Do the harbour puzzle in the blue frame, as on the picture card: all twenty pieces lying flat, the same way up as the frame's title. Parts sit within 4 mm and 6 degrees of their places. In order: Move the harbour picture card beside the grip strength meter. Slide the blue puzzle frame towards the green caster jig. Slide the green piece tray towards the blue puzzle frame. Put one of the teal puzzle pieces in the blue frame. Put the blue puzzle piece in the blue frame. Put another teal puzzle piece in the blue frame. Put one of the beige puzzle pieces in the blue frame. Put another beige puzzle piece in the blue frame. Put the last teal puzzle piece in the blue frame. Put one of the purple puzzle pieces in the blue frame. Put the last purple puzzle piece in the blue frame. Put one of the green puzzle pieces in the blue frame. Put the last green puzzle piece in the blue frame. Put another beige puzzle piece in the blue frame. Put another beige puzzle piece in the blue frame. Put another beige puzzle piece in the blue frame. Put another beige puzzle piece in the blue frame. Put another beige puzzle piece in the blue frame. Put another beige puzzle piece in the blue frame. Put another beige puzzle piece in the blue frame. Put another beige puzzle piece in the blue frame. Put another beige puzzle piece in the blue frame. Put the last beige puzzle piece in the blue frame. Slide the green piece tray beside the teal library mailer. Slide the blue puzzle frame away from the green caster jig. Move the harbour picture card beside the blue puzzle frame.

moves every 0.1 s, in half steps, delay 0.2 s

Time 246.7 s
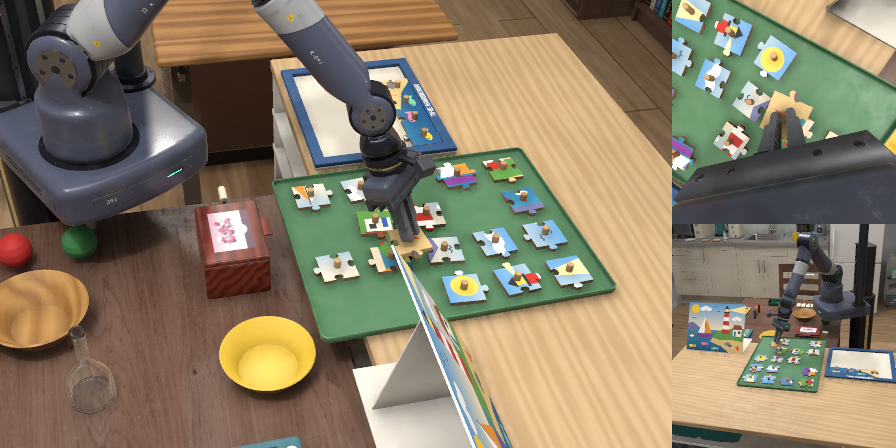C542 R538736514533593481451500413011e470612532

R496498618503504501500
R496498618
R496500618500502500500
R496500618500502500500
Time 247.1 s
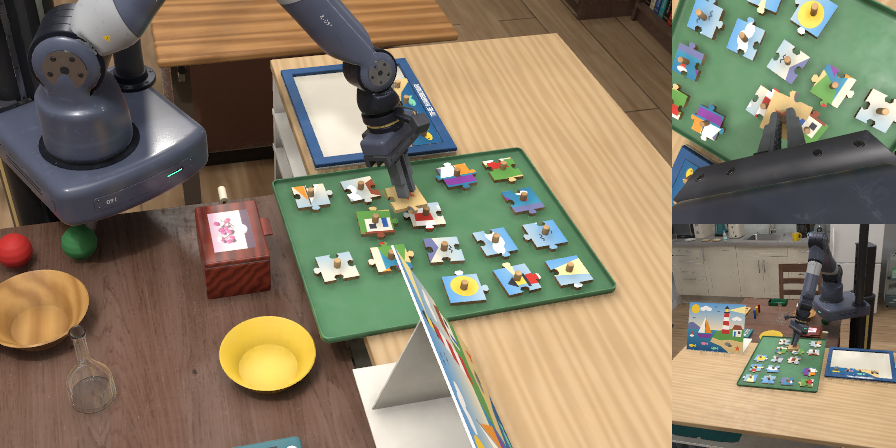C542 R538735540532593481449500414011e470611547

R496498618
R497498620502502499500
R496498618502504499500
R496500618
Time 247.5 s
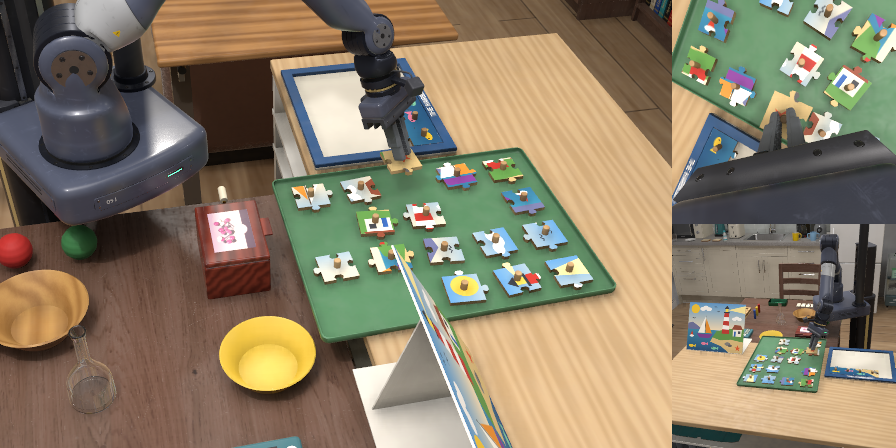C542 R538735563532593480448500415011e469613559

R499498619500502500500
R498498617500502500500
R497498620500502500500
R497500615500502500500
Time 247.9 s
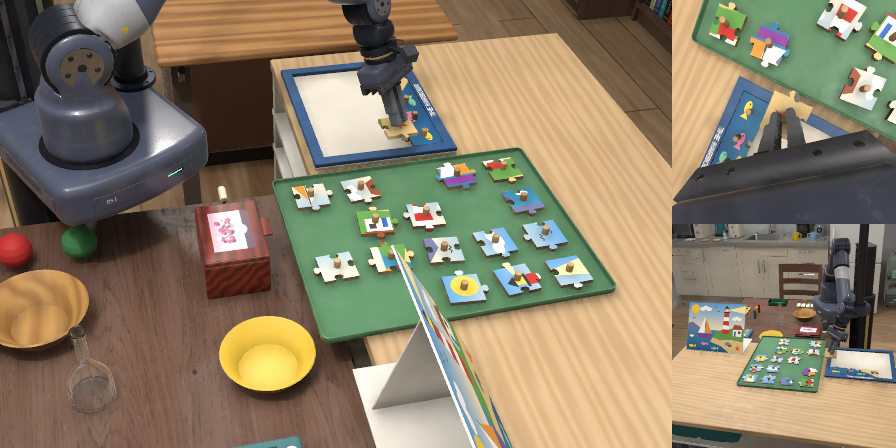C542 R538735589532593479445500416011e468617573

R496502618503502501500
R498502617503502501500
R498502617500502500500
R499506619500502500500
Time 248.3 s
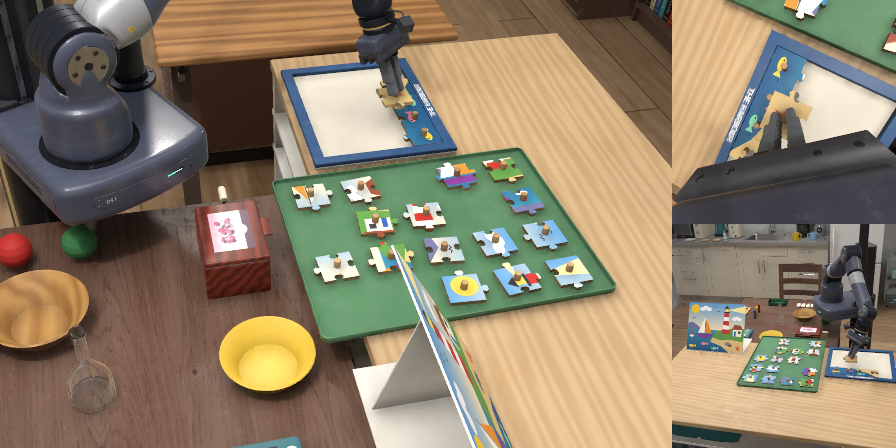C542 R538735619530593479444500417011e467629590

R498510617502502499500
R498512608502502499500
R499516590
R500518564
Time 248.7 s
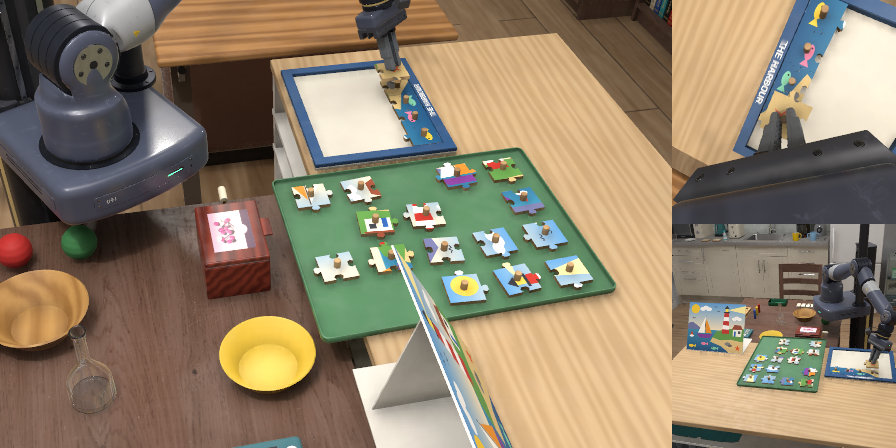C542 R538737642530593478442499418011e466642600

R500518539
R498512521
R499506507
R501502502502502499500
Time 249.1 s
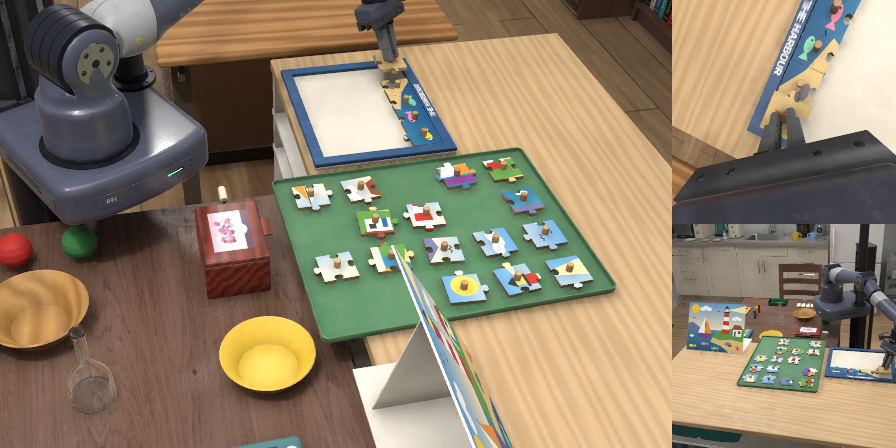C542 R538742655530593478442500419011e465662608

hold
hold
hold
hold
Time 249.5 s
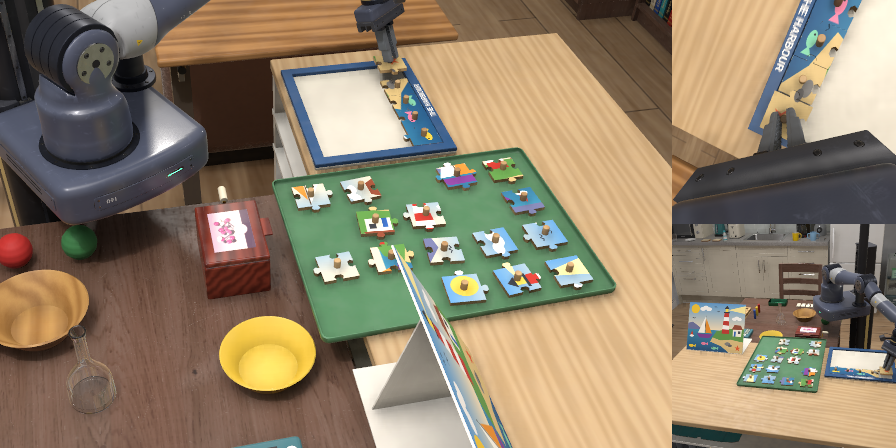C542 R538742656530593478441500419011e465663608

hold
R500498496
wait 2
R498498496
hold
R499500498
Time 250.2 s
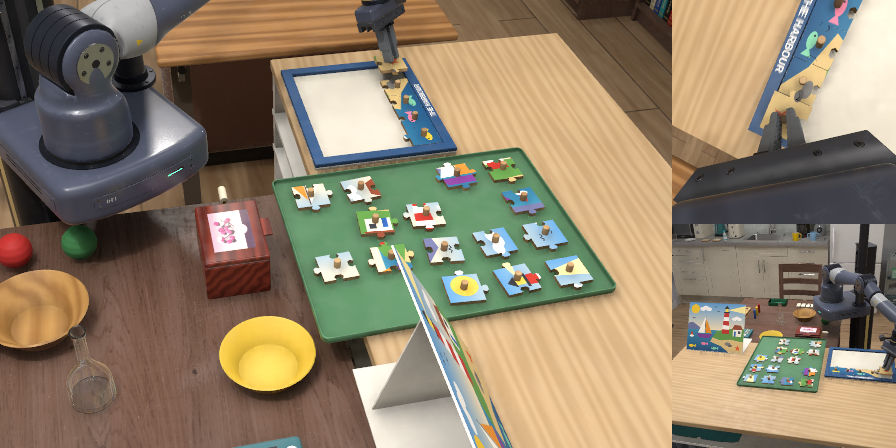C542 R538742655530593478441500419011e465663608

R499510498
R498522496
R498520496
R497514499
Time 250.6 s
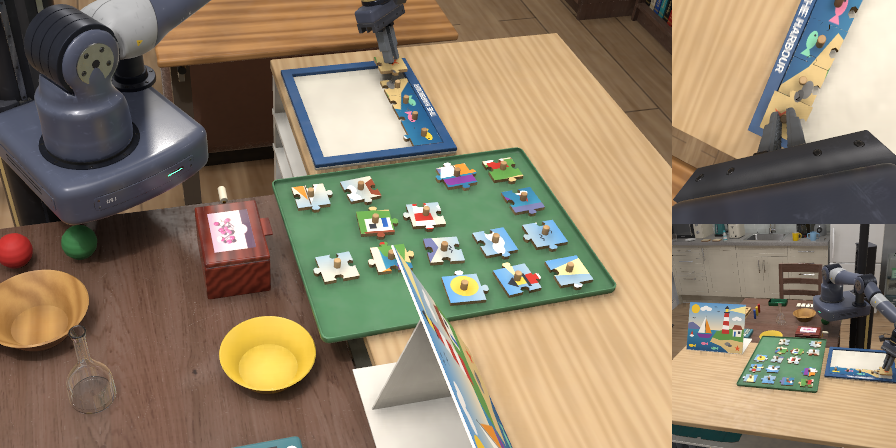C542 R538743655530593478441500419011e465664608

R497508499
R499508498
R499508498
R498508496
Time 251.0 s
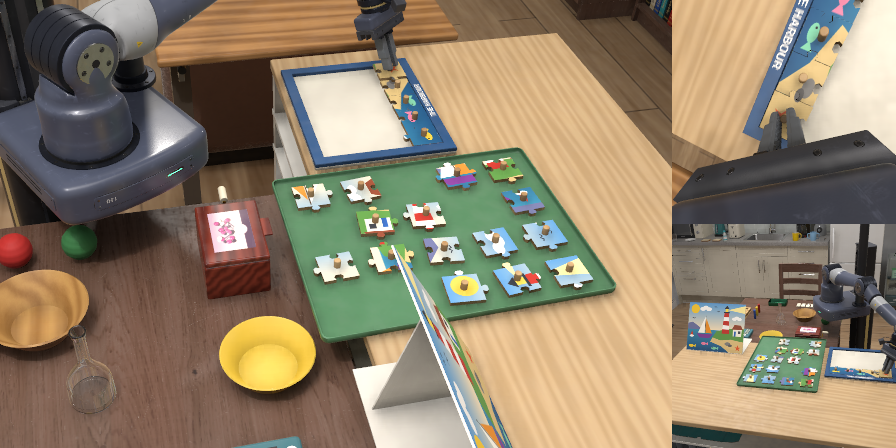C542 R538747655530593478441500419011e465667609

R498504496
hold
hold
R498502496500500500519
hold
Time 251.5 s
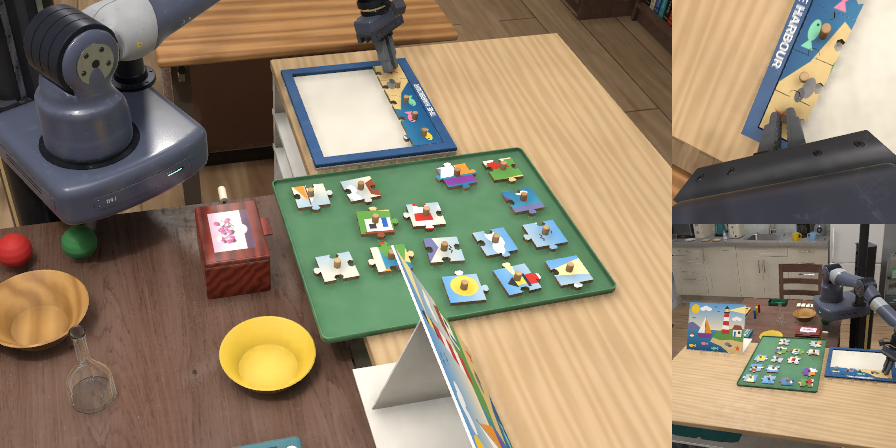C542 R538748655530593478441500419011e465668609

hold
hold
hold
hold
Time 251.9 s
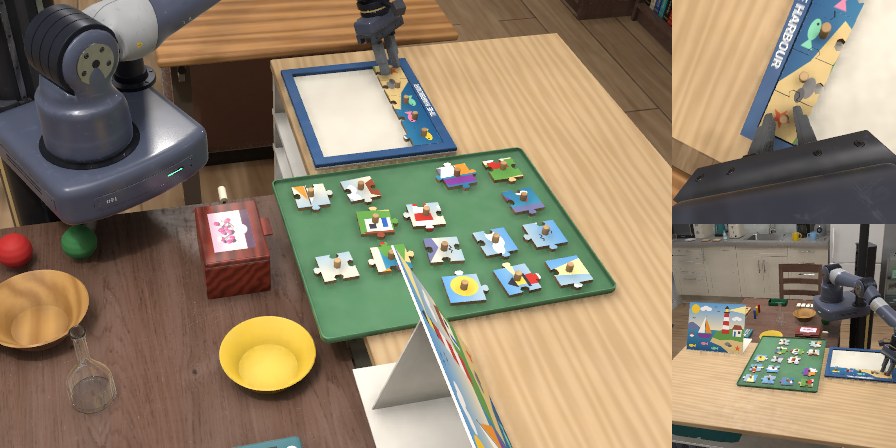C542 R538749655530593478441500419030e465668609

R499490498
R499476498
R500462491
R506456480499498498500
R518460461499496498500
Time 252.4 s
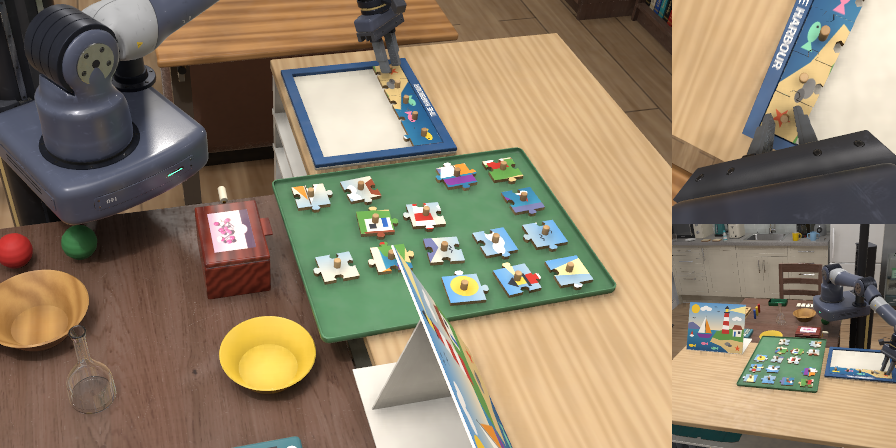C542 R538746655530593478441500419030e465664608

R528472441497494499500
R539480421497492499500
R548488406498490496500
R555490394498488495500
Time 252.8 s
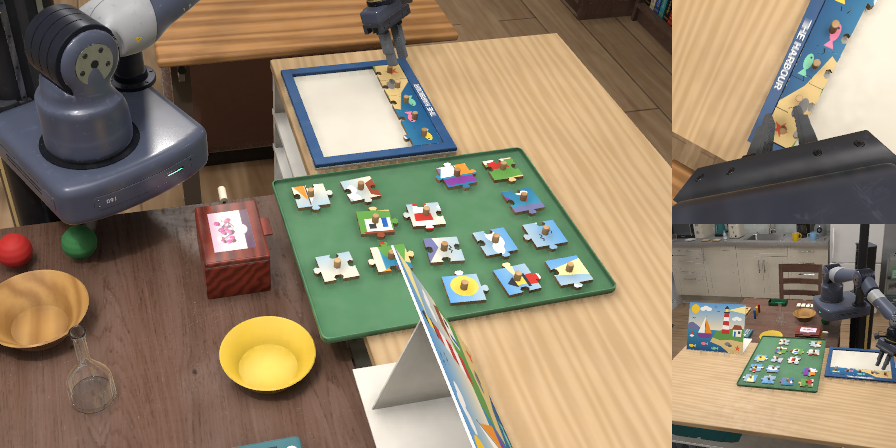C542 R543739645532592478444500417030e468651602

R554494390498488496500
R555494389498488496500
R555496389498488495500
R554496392498488495500
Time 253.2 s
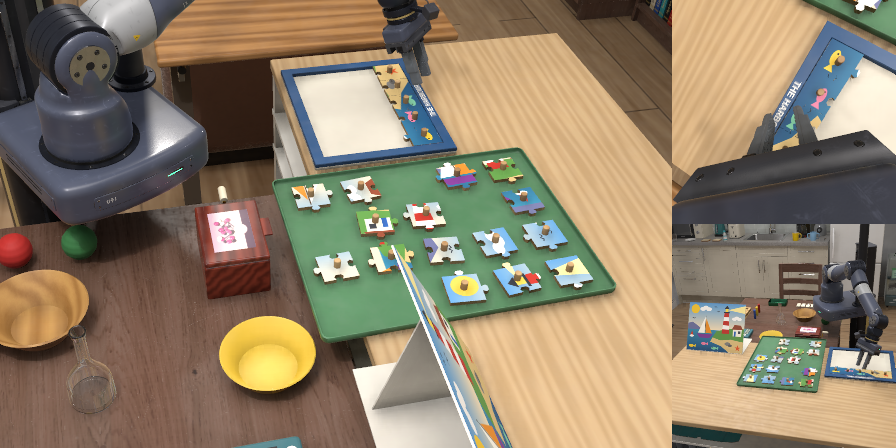C542 R554737626536591480451500413030e472643593

R554498392498486495500
R553498395498488495500
R554498392498488496500
R555500394498488496500
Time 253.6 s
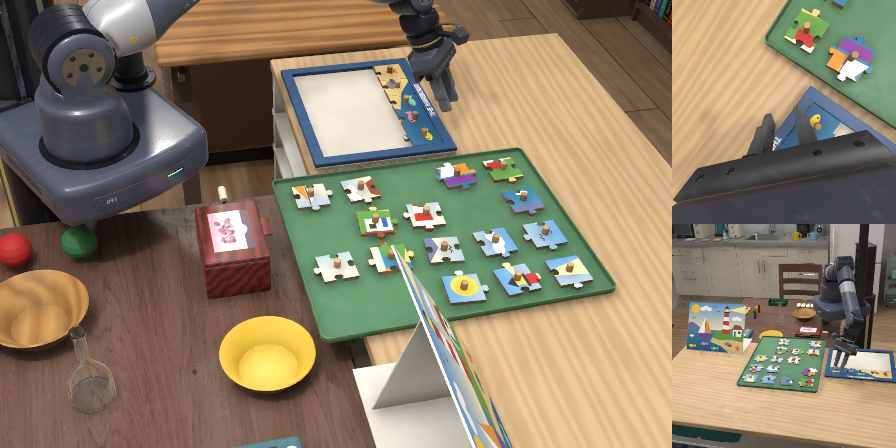C542 R567737599542589482461500408030e480637577

R554502392498488495500
R554504392499488494500
R554506392499488494500
R549512403498488495500
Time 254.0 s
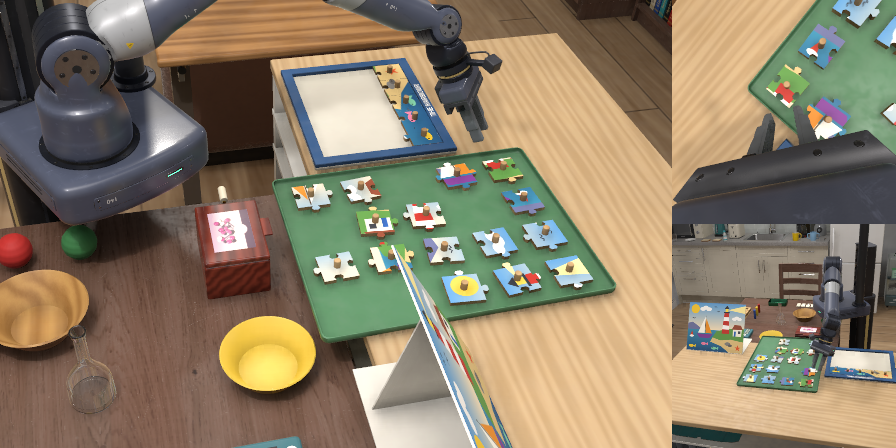C542 R579737575546588485470500405030e485639563

R542518418498490496500
R530520440500494496500
R519520460501496497500
R509512481499498498500
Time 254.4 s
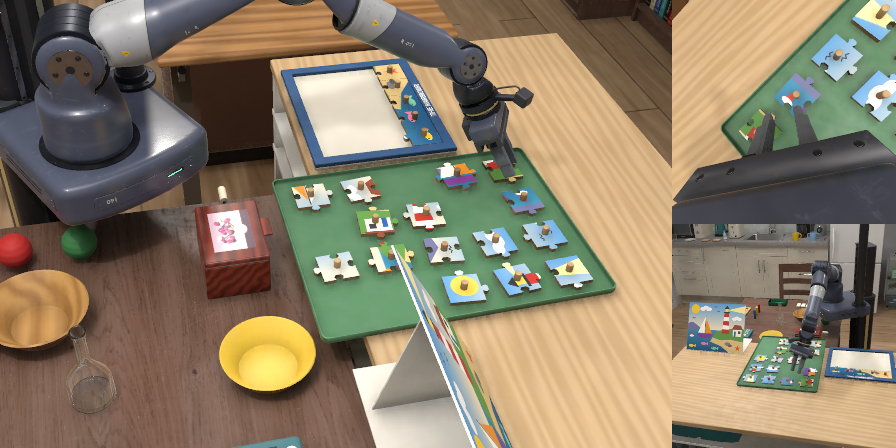C542 R589740557549586488477500403030e489644554

R501504493
hold
R497498499
hold
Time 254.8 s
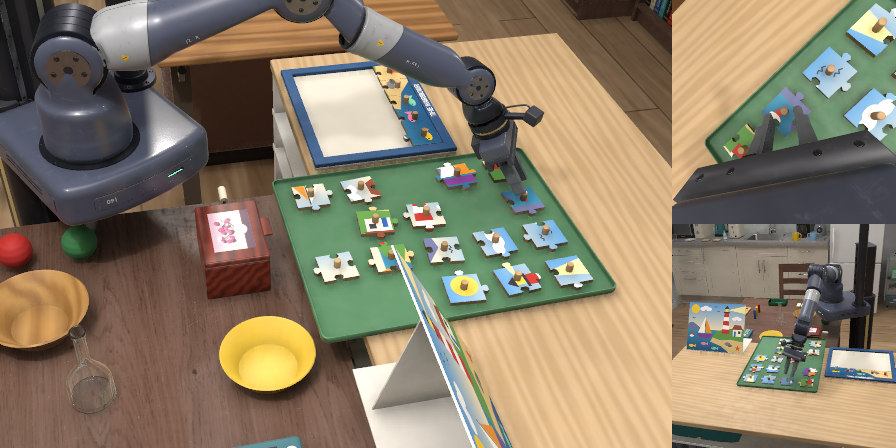C542 R592744551550586489479500402030e491647551

hold
hold
R496498502
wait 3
R504508498
R510520498
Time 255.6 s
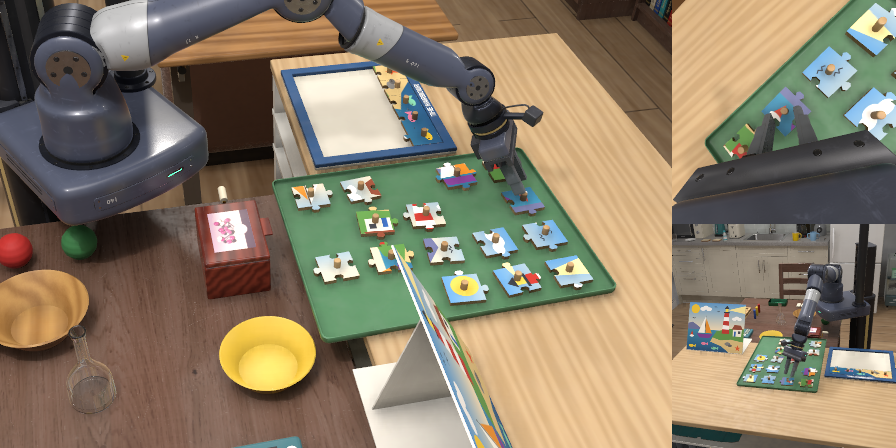C542 R592744551550586489478500402030e491647551

R512522497
R510516498
R504510498
R502506499
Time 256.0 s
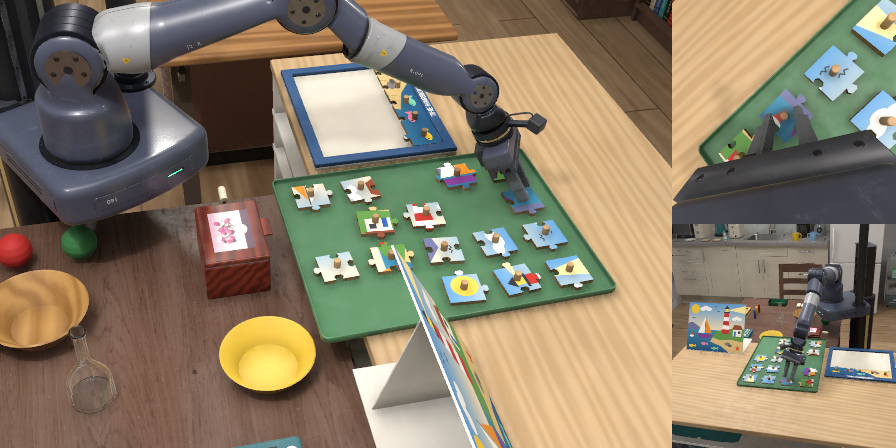C542 R594748551550586489478500402030e492653550

hold
hold
hold
R497498499500500500470
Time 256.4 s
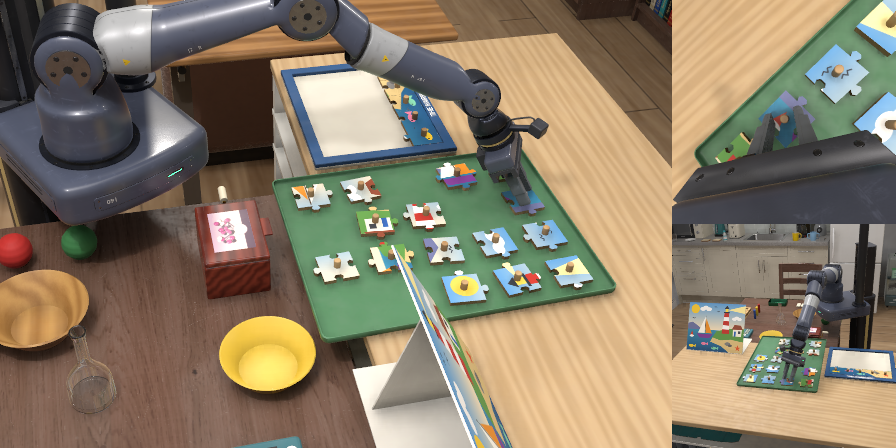C542 R595749551550586489478500402030e493655550

hold
hold
hold
hold
hold
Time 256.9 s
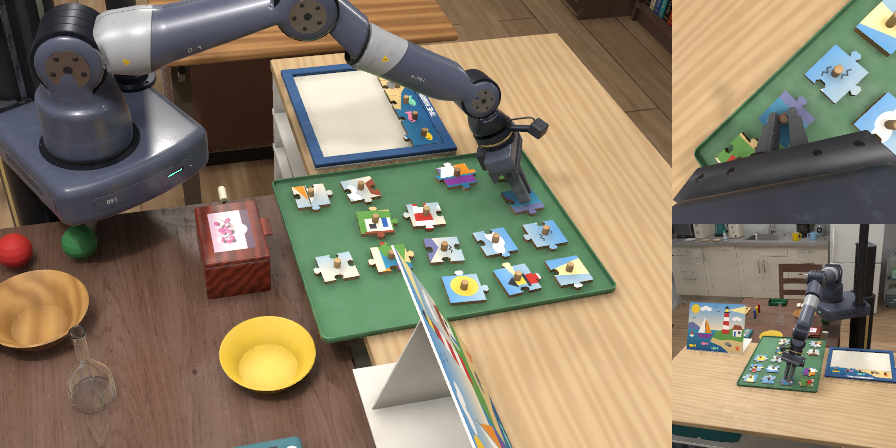C542 R595749551550586489478500402011e493655550

R498488501
R498474501
R493460503500504500500
R484450507500510500500
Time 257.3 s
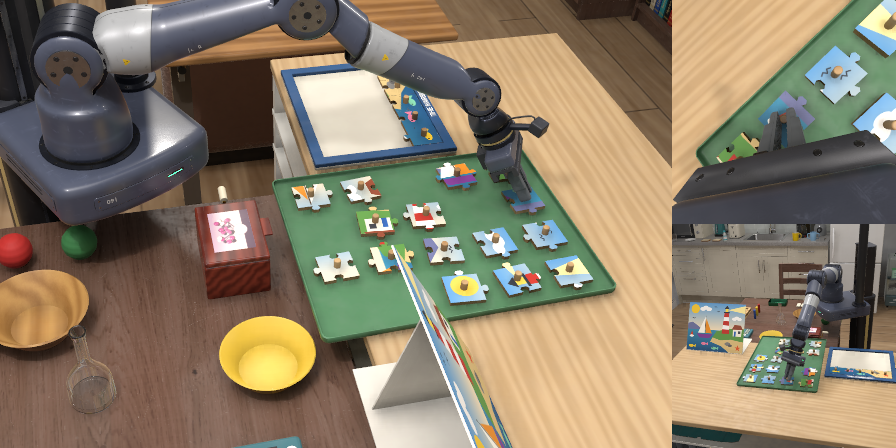C542 R595747551550586489478500402011e492653550

R472448517500520500500
R460462527500532500500
R445476538500544500500
R431486546498556501500
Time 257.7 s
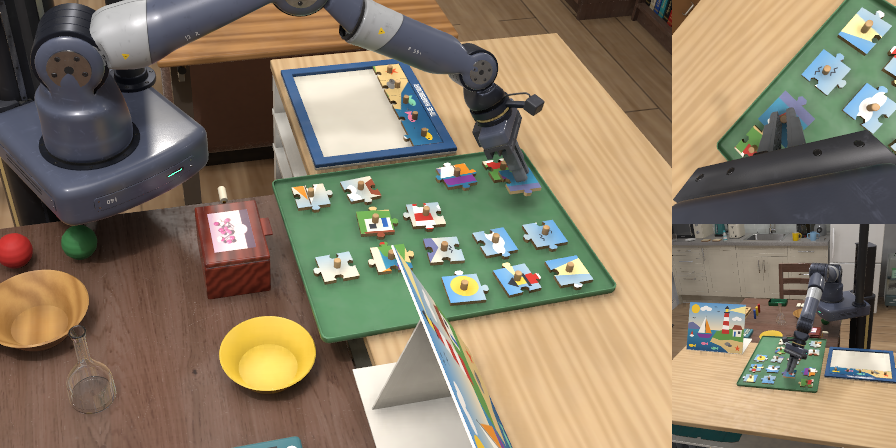C542 R589738555548586482464500407011e489643555

R423490552498562501500
R421494553500564500500
R421496553501564502500
R419498554501564502500
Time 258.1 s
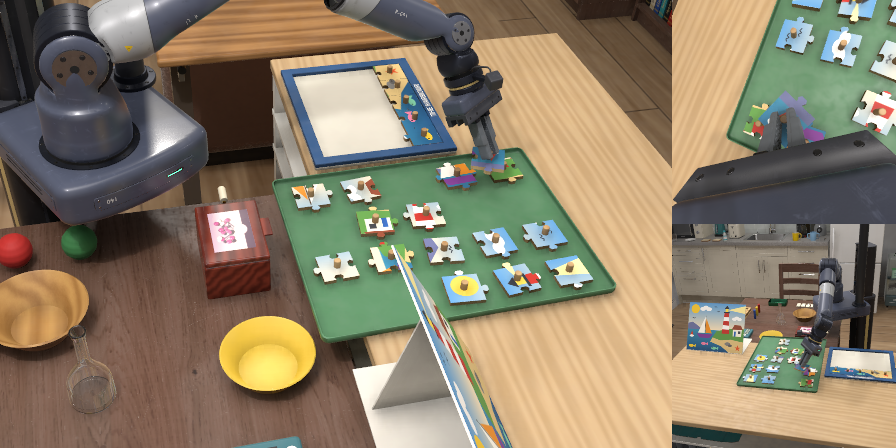C542 R574735566536585463427501431011e484639567

R416502558501564502500
R418504557499564503500
R416508558499564503500
R417510559501564502500
